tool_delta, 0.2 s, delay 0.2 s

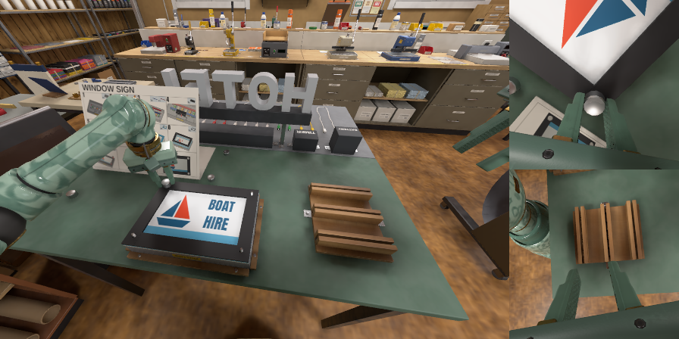R 365 175 218, -44 90 1, 0 0 100, 35. L -266 378 341, -1 100 1, -94 -1 -34, 25. Base. Head 0 44. Camera 450, 0 70 72, 100 0 0

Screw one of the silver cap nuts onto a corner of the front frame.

R500500500 L502501503499501609490 B500500500
